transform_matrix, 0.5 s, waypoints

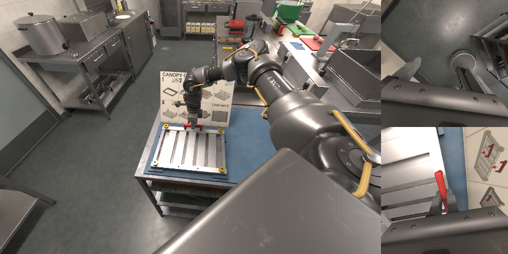R 570 -382 81, 0 0 -100, 75 -66 0, 13. L 418 475 325, 0 0 -100, 0 -100 0, 110. Base. Head -35 48. Camera 116 -45 699, 55 -38 -74, -57 -82 0
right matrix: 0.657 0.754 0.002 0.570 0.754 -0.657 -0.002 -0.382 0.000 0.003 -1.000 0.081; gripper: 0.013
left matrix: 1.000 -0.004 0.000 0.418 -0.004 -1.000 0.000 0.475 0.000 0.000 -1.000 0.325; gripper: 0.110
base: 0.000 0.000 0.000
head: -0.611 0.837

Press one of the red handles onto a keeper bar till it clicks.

right matrix: 0.656 0.755 0.000 0.570 0.755 -0.656 -0.002 -0.382 -0.001 0.001 -1.000 0.082; gripper: 0.026
left matrix: 1.000 -0.004 0.002 0.418 -0.004 -1.000 -0.001 0.475 0.002 0.001 -1.000 0.325
